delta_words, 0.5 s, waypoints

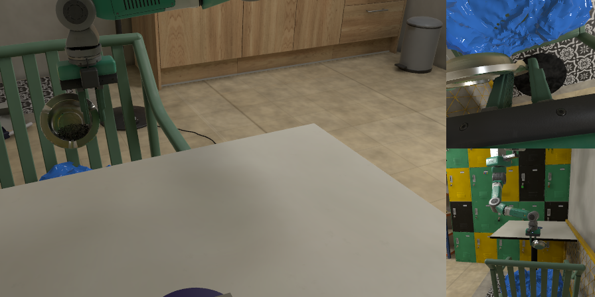R -268 422 895, 3 100 -3, 93 -2 37, 20. Base. Camera 1184, 1 49 87, 100 -1 0

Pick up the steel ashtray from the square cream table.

R left 28 down 72 away 71 tipaway 18 ccw 2 tipleft 9 close 20
